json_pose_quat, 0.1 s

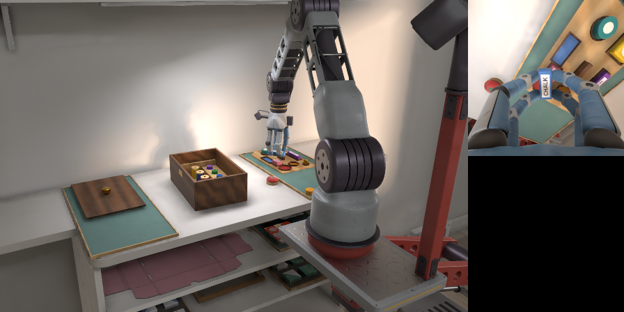R 133 -543 69, 0 1 -100, -80 -60 0, 17, tips 19 -17 146, 18 16 146, -18 16 146, -18 -17 146. Base. Camera 953 686 601, -43 -83 -35, -89 46 0
{"arm": {"position": [0.133, -0.543, 0.069], "rotation": [0.002, -0.896, 0.445, 0.003], "gripper": 0.017, "thumb": [0.019, -0.017, 0.146], "index": [0.018, 0.016, 0.146], "middle": [-0.018, 0.016, 0.146], "ring": [-0.018, -0.017, 0.146]}, "base": [0.000, 0.000, 0.000]}

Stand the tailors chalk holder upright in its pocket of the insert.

{"arm": {"position": [0.132, -0.580, 0.066], "rotation": [-0.002, -0.820, 0.572, -0.002], "gripper": 0.002, "thumb": [0.019, -0.010, 0.144], "index": [0.018, 0.003, 0.142], "middle": [-0.018, 0.006, 0.142], "ring": [-0.018, -0.006, 0.142]}}
